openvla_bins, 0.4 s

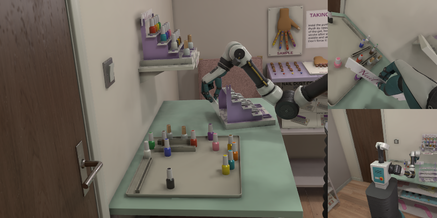R 206 -43 1764, 7 95 31, -99 9 -6, 0, tips 14 39 124, 23 53 125, 6 53 125, -10 43 56, -22 42 51. Base. Camera 691, -8 -95 -31

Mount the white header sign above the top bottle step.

129 128 128 128 128 128 0 128 128 128 128 128 128 128 128 128 128 128 128 128 128 128 130 130 123
